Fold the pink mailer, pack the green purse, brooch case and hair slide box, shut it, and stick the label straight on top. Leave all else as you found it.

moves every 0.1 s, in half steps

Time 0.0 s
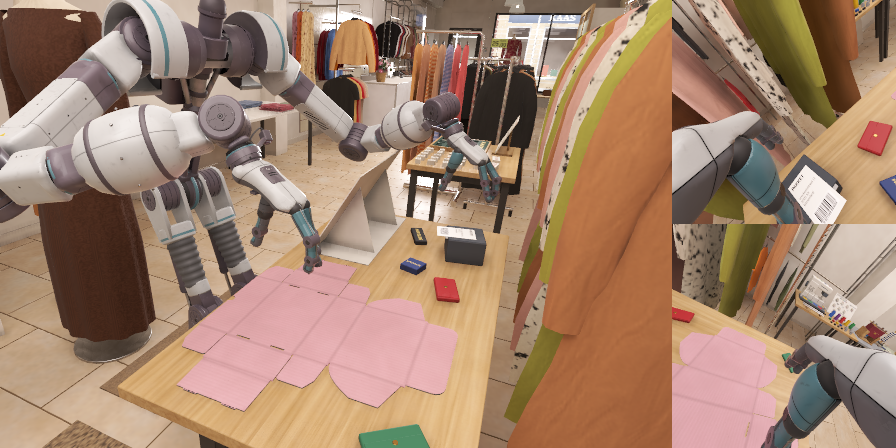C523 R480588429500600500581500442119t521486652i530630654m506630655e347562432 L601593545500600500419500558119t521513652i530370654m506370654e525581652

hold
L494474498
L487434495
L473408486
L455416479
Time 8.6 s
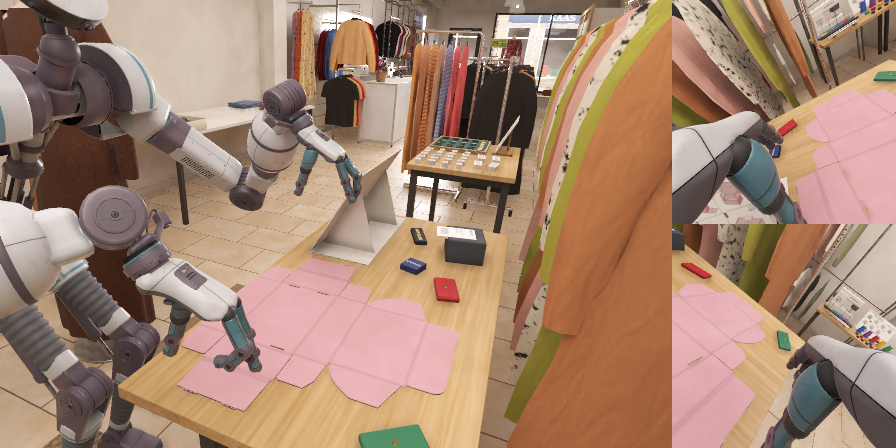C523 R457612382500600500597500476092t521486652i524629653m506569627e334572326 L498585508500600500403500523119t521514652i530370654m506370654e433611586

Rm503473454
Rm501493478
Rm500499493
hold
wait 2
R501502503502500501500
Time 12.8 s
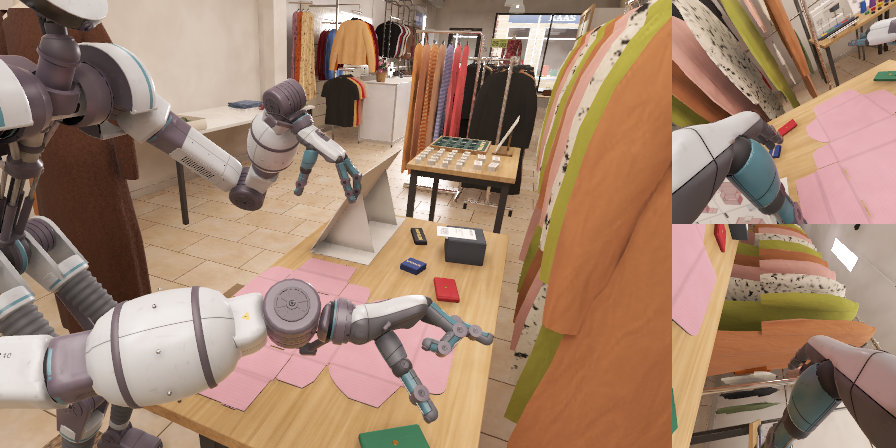C523 R549605370574545450567459562085t521486652i521629653m508555593e381596352 L498585508500600500403500523119t521514652i530370654m506370654e433610586

R521572533586534537500e556482522
R522558551578536536500e564478527
R522544561568536534500e570474530
R523530569560536532500e572472535
R520522571552536531500e571470537
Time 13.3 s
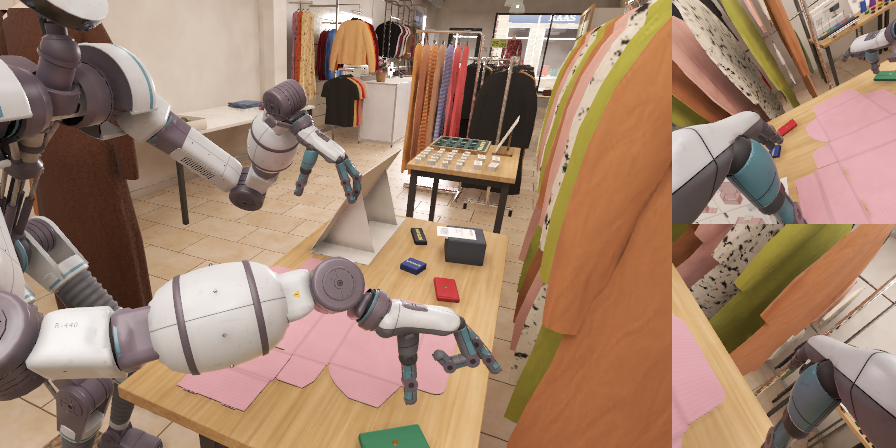C523 R553622385538590480592462502085t521486652i521629653m508555593e396591359 L498586508500600500403500523119t521514652i530370654m506370654e433611586

R516512570545536528500e567466537
R510506567537534526500e563466536
R508500562533532525500e559466536
R505498559527530523500e553468534
R503494554524530521500e548466531
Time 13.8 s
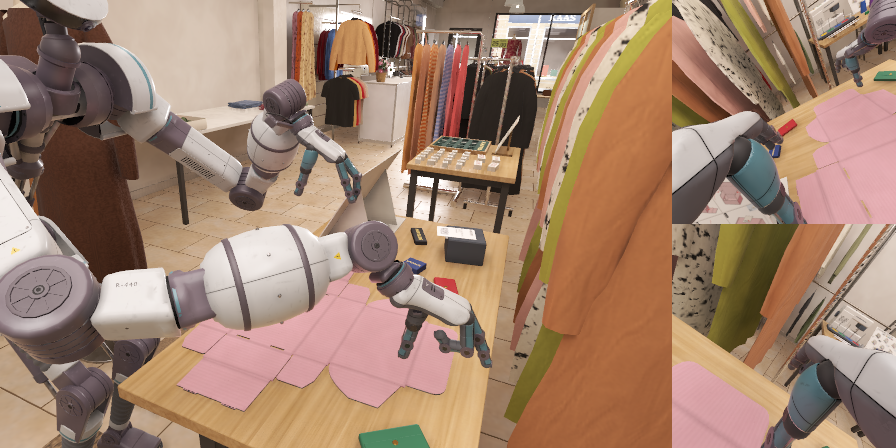C523 R554623401516599501594485469085t521486652i521629653m508555593e412583368 L498586508500600500403500523119t521514652i530370654m506370654e433611586

R499492548520528519500e542468529
R497490542516524518500e537472526
R496490535511520515500e532474522
R497492532510518513500e528478521
R499490523507516509500e523480518
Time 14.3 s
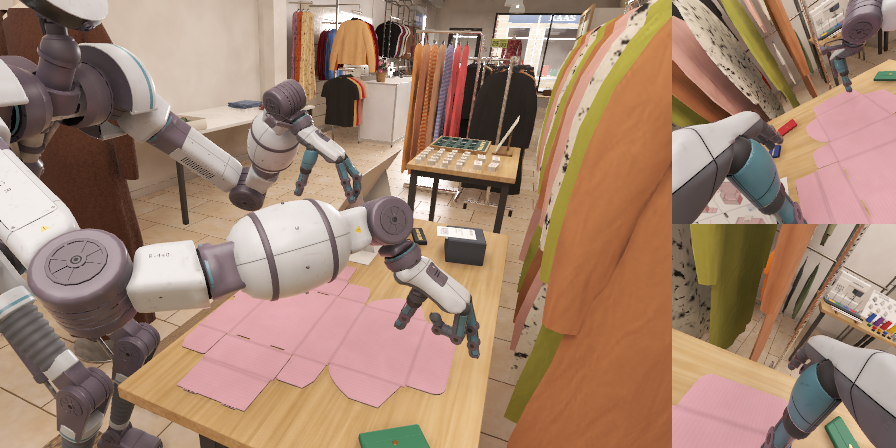C523 R553621412503599513585504448085t521486652i521629653m508555593e420577374 L498586508500600500403500523119t521514652i530370654m506370654e433611586

R497494518505512509500e518484514
R498494514504508506500e513488510
R499498508502506505500
hold
hold
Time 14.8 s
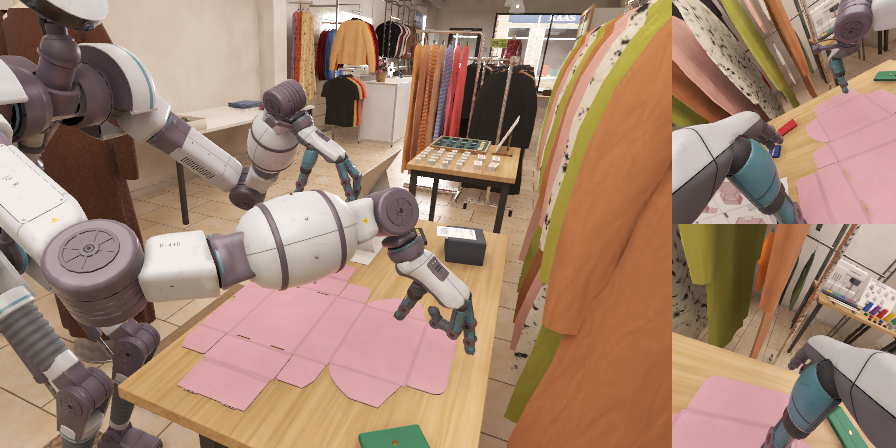C523 R553620415500599515582509443085t521486652i521629653m508555593e423574377 L498586508500600500403500523119t521514652i530370654m506370654e433611586

hold
hold
R526522515t500502501i500491502 Lt500498501i500502501m500502500
R549548532t500505501i500488502 Lt500495501i500505501m500506500
R557574540t500509502i500486502 Lt500492501i500508501m500509500
R546580530501500498500t500511501i500488500 Lt500490501i500510500m500510500
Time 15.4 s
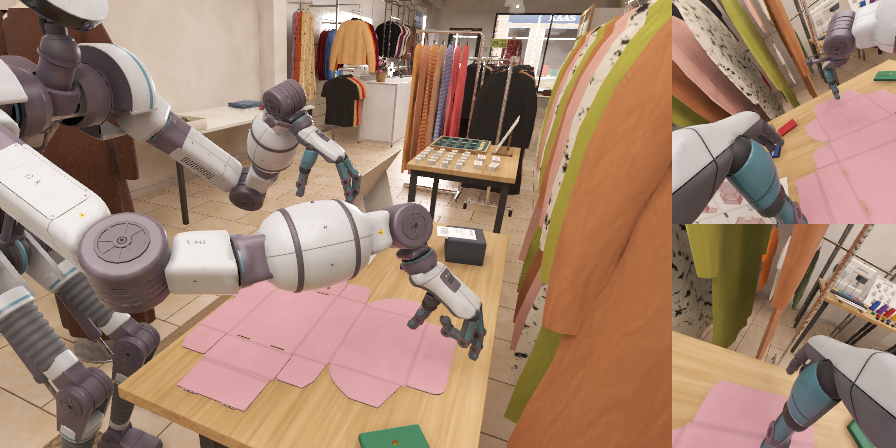C523 R560628420499599515582510444076t522490653i521618655m508555593e429575387 L498586508500600500403500523113t522509653i530376655m506375654e433611586

R524556515t500512500i500489500 Lt500489500i500510500m500511500
R507522505t500508500i500489498 L499498497t500489500i500510500m500511500
R500500500499500497500i501489492 Lt500489500i500510500m500511500
Rt500501498i502489487 Lt500489500i500511500m500511500
Rt500505499i503490483 Lt500489500i500511500m500511500
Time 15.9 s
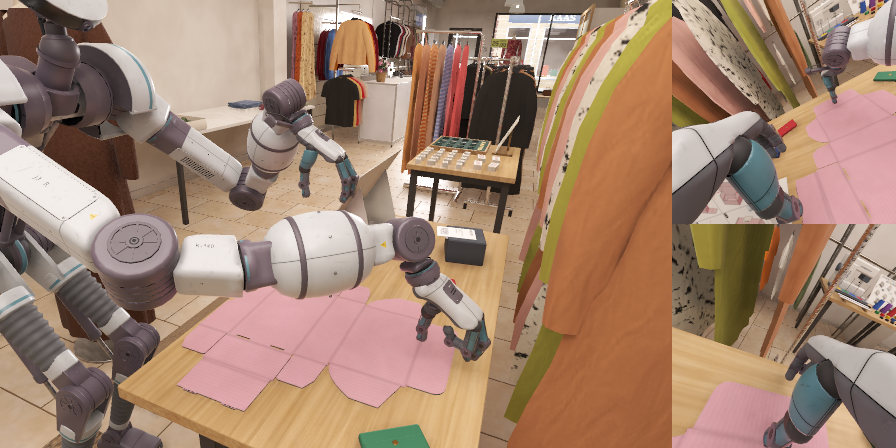C523 R563635422500599515582509444052t522503653i523596644m508555593e430577392 L498585508500600500403500523076t522490653i530394655m506394654e434611586

Rt500509500i503491488 L502504494500504500500t500490500i500511500m500511500e501496507
Rt500509498i501497493 L510518465502528494500t500490500i500511500m500511500e505478530
Rt500510492i500497498 L520534432505552489500t500491500i500511500m500511500e505476528
Rt502512484i500497500 L527548416506566485500t500491500i500510500m500511500
Rt502512482 L528552410506570485500t500491500i500505500m500505500
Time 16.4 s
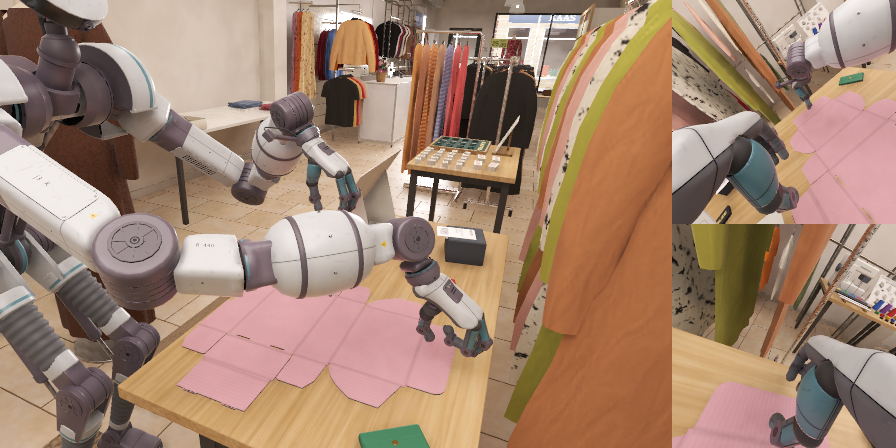C523 R563635422500599515582509444031t523520642i525589635m508555593e430577392 L502593495508600504417504556045t522476653i530411655m506411655e435607589

Rt501511487 L528556410504570485500t500501500m500501500
Rt499501501i500497499 L527556411504570485500t500493499i500507499m500503499
Rt500505502i501491497m500500497 L527560411504570485500t499500500i500502500m500502500
Rt501498498i500501500m500499500 L529562412504572485500t500498500i500502500m500501500
Rt501501495i500503501m500500501 L529568412504572486500t501488498i500506499m500504500
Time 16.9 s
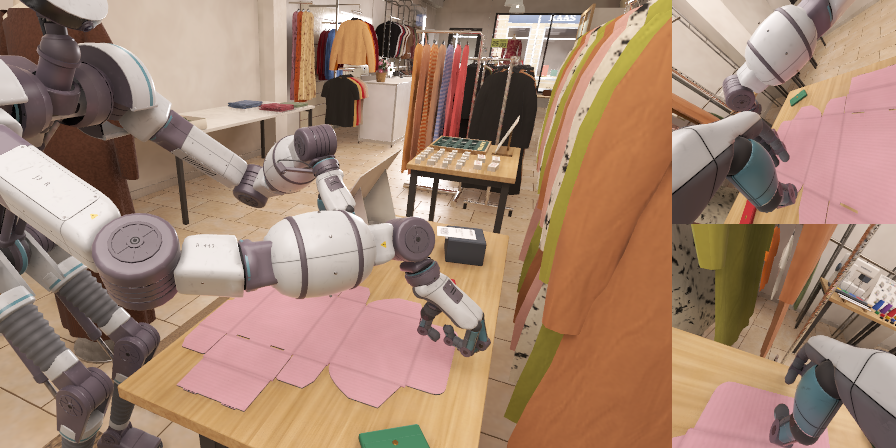C523 R563635422500599515582509444021t524527637i526582633m508555591e430577392 L509606475520598502459507591038t521472653i530415655m506413654e438607583

Rt500500497i499505502m500500502 L529570412504570486500t500499500i500499500m499500500
Rt500502499 L531572413504570485500m500499500
Rt500503499i500497499m500500499 L529576412504570485500m500498500
Rt501510497i502490496m500500496 L529578412504570485500i500498500
Rt500501500i500501500m500499500 L526576418505566487500
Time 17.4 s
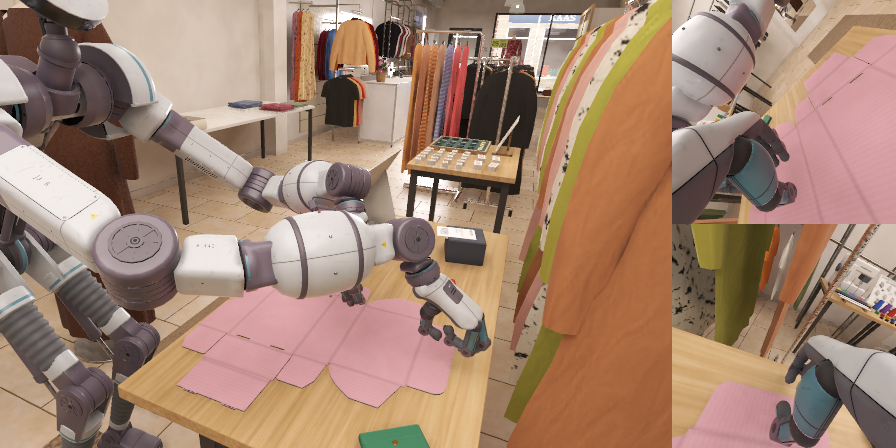C523 R563635422500599515582509444015t525532632i526581633m508555591e430577392 L518626451530595490526502597037t521471653i530414654m506413654e446605568

Rm500500501 L518548447504544491500
Ri499506502 L507518479
hold
L498498504
R500500500
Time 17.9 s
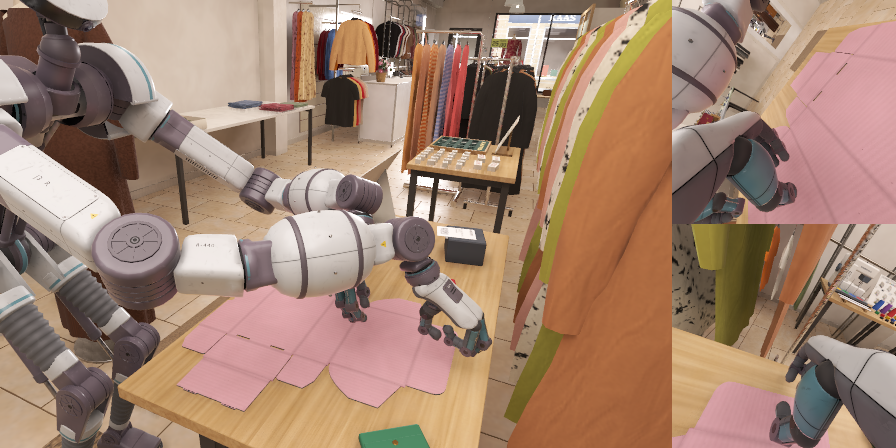C523 R563635422500599515582509444021t524529633i525587635m508554593e430577392 L519630446531594487538500592037t521471653i530414654m506413654e449604560

hold
hold
R501502498 L503502499
hold
hold
hold
